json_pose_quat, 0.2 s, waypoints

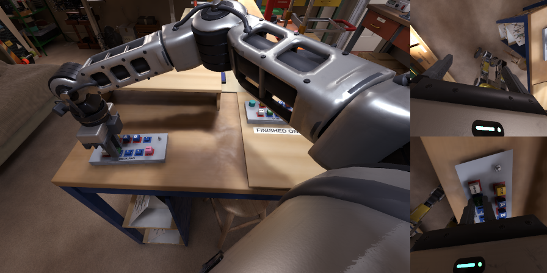R 492 -6 41, 0 0 -100, 85 -53 0, 19. L 291 340 315, 0 0 -100, 30 -96 0, 110. Base. Head -34 49. Camera 105 -44 435, 55 -37 -75, -56 -83 0
{"right": {"position": [0.492, -0.006, 0.041], "rotation": [0.001, 0.875, 0.484, -0.003], "gripper": 0.019}, "left": {"position": [0.291, 0.340, 0.315], "rotation": [0.001, -0.989, -0.149, 0.001], "gripper": 0.110}, "base": [0.000, 0.000, 0.000], "head": [-0.600, 0.849]}

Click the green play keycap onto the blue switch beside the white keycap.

{"right": {"position": [0.493, -0.007, 0.043], "rotation": [0.002, 0.876, 0.483, -0.001], "gripper": 0.032}, "left": {"position": [0.290, 0.340, 0.315]}}
